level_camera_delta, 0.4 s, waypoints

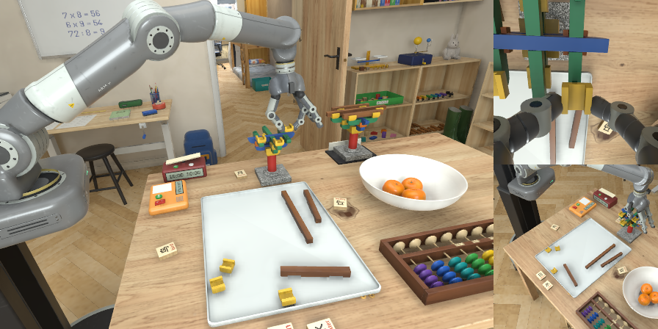R 118 329 928, 5 100 0, 98 -5 17, 24, tips 0 -24 175, 30 102 174, 0 23 178, -30 98 175. Base. Camera 552, -3 45 89, 100 7 0

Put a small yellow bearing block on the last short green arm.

R500511500501499500485t500517494i500506496m500473489r500500500 B500500500
